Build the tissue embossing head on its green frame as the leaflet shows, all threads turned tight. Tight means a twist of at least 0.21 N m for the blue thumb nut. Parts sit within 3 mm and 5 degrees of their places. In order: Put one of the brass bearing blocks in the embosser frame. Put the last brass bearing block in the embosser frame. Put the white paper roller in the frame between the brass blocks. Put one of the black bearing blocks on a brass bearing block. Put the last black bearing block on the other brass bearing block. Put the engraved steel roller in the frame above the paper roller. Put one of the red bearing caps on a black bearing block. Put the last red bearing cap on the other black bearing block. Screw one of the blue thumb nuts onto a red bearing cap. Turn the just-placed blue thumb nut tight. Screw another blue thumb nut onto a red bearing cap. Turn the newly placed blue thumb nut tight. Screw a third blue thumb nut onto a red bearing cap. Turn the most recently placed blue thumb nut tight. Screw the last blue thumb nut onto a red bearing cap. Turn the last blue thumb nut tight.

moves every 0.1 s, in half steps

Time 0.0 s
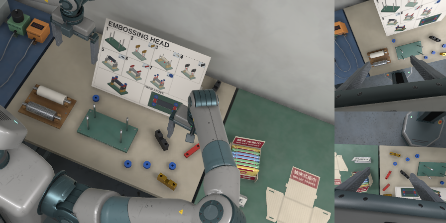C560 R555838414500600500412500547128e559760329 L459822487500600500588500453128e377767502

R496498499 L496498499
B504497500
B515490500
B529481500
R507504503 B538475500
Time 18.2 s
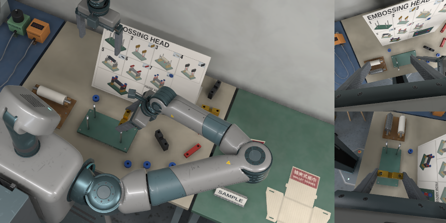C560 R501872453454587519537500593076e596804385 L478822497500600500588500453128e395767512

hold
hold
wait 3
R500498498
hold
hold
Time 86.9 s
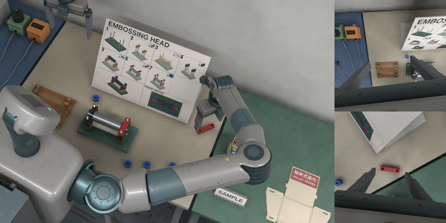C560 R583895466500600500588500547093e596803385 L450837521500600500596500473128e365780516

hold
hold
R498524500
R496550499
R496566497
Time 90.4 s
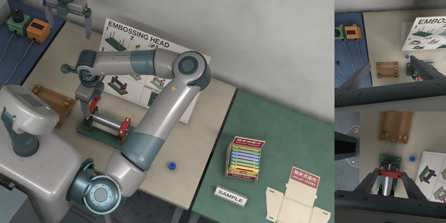C560 R471874464500600500538500593075e550778443 L449837521500600500596500473128e365780516

hold
hold
hold
hold
hold
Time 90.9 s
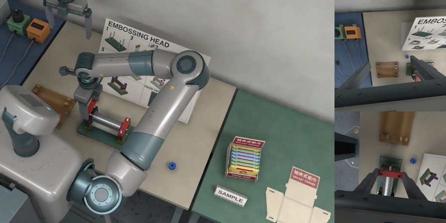C560 R470875464499600500537500593075e548780445 L449837521500600500596500473128e365780516

hold
R503498496
R505498497
hold
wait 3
R499500496
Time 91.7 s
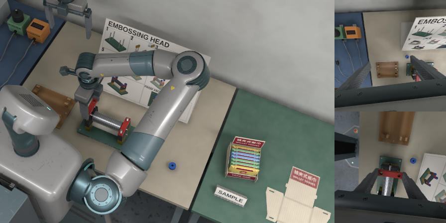C560 R471875464499600500537500593075e549780444 L449837521500600500596500473128e365780516

R499504496500500498500
R499508496
R498510498
R500510498
R500512498
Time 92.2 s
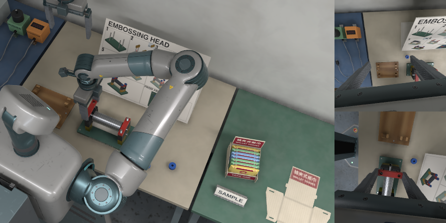C560 R471877464500600500537500593075e548781445 L449837521500600500596500473128e365780516

R501512496
R501512496
R501512496
R500512498
R500512498
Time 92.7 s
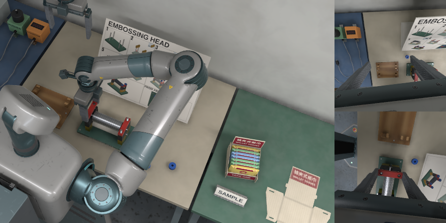C560 R471880464500600500537500593075e548782446 L449837521500600500596500473128e365780516

R500512498
R501512496
R501512496
R501512496
R500512498
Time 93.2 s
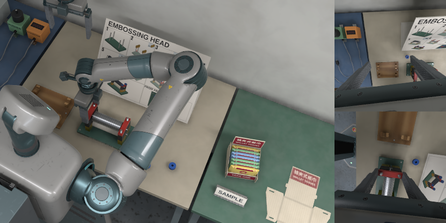C560 R471883464500600500537500593075e547784447 L449837521500600500596500473128e365780516

R500510498
hold
hold
hold
hold
R501500496500500500512
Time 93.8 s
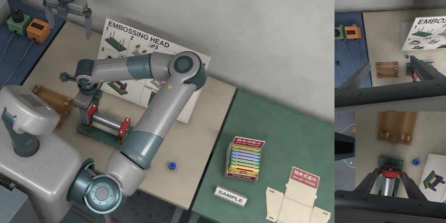C560 R470884464500600500537500593075e547785448 L449837521500600500596500473128e365780516

hold
hold
R500498498
R500482498 L501498496500492500500
R500452498 L503498496500480500500
R500434508500492500460 L503498496500468500500
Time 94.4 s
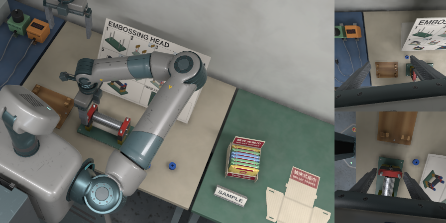C560 R470882464500600500537500593087e547784447 L449837521500600500597500477128e365780516

R496432524500476500460 L503496496500464500500
R497450557500450500462e505520505 L503496496500470500500
R507470593500422500500e516592525
R521496614500400500500e523628531 L502500498500492500500
R536518611500392502500 L502500498
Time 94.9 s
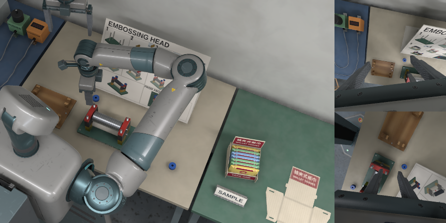C560 R471873477500600500500500600047e549791449 L450837521500600500600500495128e366779516

R536550592500392500500
R520584569502396500500
R499604547502412500500
R484608530502440500500
R483584517502466498500
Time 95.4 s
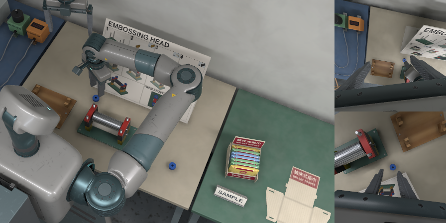C560 R474888492499600499438501578044e549811453 L450837521500600500600500495128e365779516

hold
R496518501
R498504498502500500500
hold
hold
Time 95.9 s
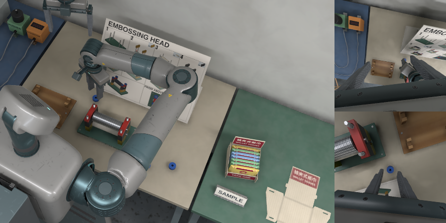C560 R472895493500600500433500574044e547815455 L450837521500600500600500495128e366779516

R500524498
R500548498
R499562496
R500558498
R501538496
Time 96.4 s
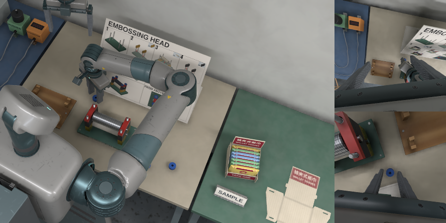C560 R472903493500600500433500575044e546820455 L450837521500600500600500495128e366779516

R500518498502500500460
R500504498502500500460
R500500498500500500460
R500500498500500500490
R501494496500498500490
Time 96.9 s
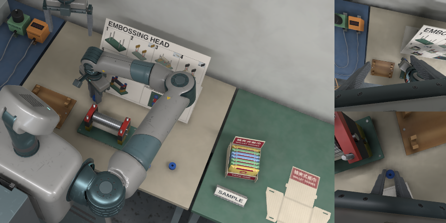C560 R472906493500600500433500575027e546822455 L450837521500600500600500495128e366779516

R502464490500492500490
R503428482500480500500
R505390464500458500500
R504370446500434500500e526416479
R505362430500414500500e525412474
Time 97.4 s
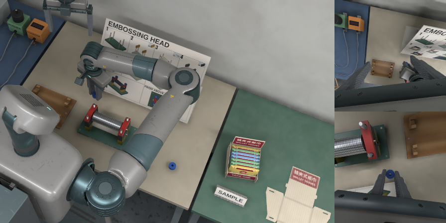C560 R473891489500600501420499560027e549813453 L450837521500600500600500495128e365779516

R507366420500404500500e526418470
R505392418498400500500e526440472
R505426421498404500500e521462477
R502476437498424500500e517494487
R500512455498448500500e511518496
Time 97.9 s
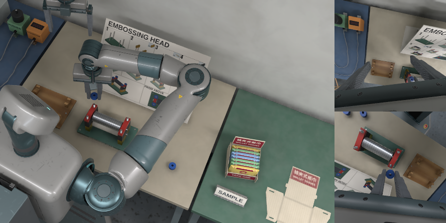C560 R473871474500600501400500498027e554800448 L450837521500600500600500495128e365779516

R501524474498472500500
hold
hold
hold
hold
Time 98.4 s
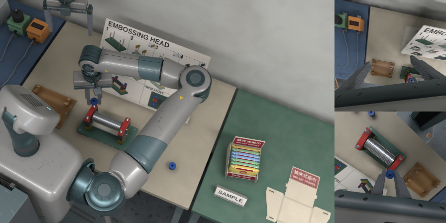C560 R473875471500600500401500486027e555803448 L450837521500600500600500495128e365779516

hold
R500500498502490500500
R500504498502472500500
R498508498502442500500
R500510498500410500500
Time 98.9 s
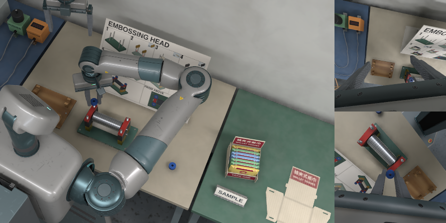C560 R473876471500600500406500467027e555804448 L450837521500600500600500495128e365779516

R500510498500384500500
R500512498500372498500e504524503
R501512496502390498500e502522502
R500514498502428498500e504516501
R500512498e502512500
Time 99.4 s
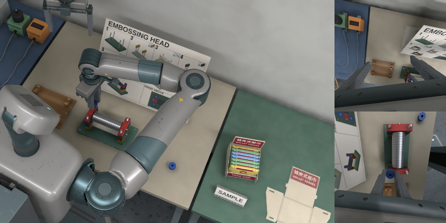C560 R473878471500600501451501413027e555809449 L450837521500600500600500495128e365779516

R500512498
R501508496500524500500
R500504498500570502500
R500502498500614502500
R500502498500638502500e500492498
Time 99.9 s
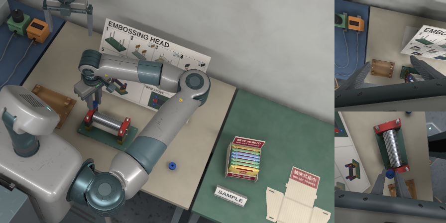C560 R473880471500600501423500437027e555809449 L450837521500600500600500495128e365779516

R500502498500648502500
R500502498500650502500
R500502498500652502500e498486498
R500502498500652502500
R500502498500652502500
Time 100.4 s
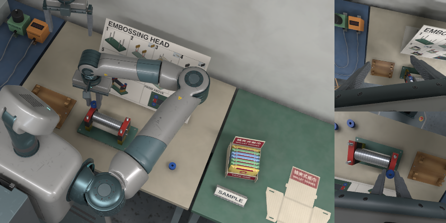C560 R473880471501600500407500536027e554806449 L450837521500600500600500495128e365779516

R500502498500652502500
R500502498500652502500
R500502498500652502500e501486496
R500502498502652500500
R500502498502652500500
